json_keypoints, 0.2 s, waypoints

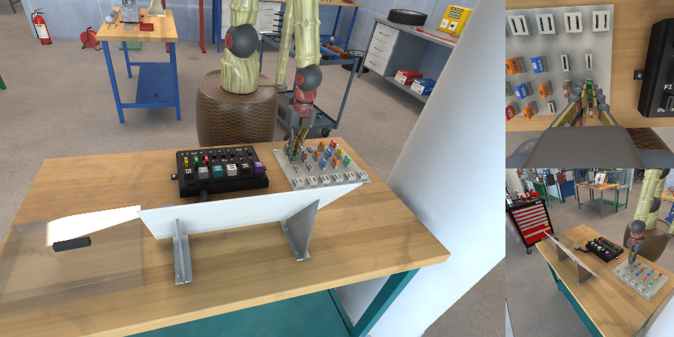R 371 175 40, 1 0 -100, 13 -99 0, 8. Camera 1174 -133 606, -77 16 -61, 13 99 9
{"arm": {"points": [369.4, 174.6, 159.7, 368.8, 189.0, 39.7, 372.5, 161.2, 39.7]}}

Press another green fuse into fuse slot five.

{"arm": {"points": [369.6, 175.0, 161.1, 369.5, 185.4, 41.1, 372.1, 165.6, 41.1]}}
